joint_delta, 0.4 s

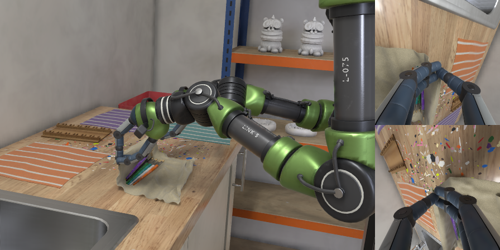R joints -23 -22 124 -48 -34 -129, 497 -131 984, 63 1 -77, -77 7 -63, 0, tips 0 -6 146, 12 3 148, -12 1 147. L joints -29 -18 124 -46 -44 -134, 496 98 991, 58 0 -82, 82 5 58, 0, tips 0 6 146, 12 -2 148, -12 -4 148. Torso joints 697. Base. Camera 86 950 1330, 28 -92 -27, -95 -30 5

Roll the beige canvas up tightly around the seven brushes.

R481476521500476504500t500518490i500485492m500486493 L482475515481489520500t500481490i500515492m500516493
